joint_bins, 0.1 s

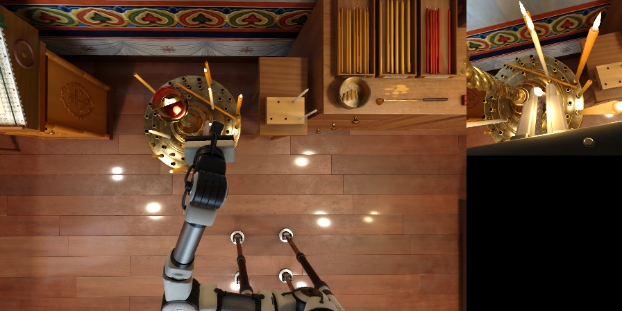R joints -81 96 59 100 92 82 -20, 765 251 470, 64 0 -77, -1 -100 -1, 7. Torso joints 664. Base. Camera 683 211 1173, 1 -2 -100, -4 -100 2

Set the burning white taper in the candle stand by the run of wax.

128 127 128 129 128 128 128 2 128 128 128 128
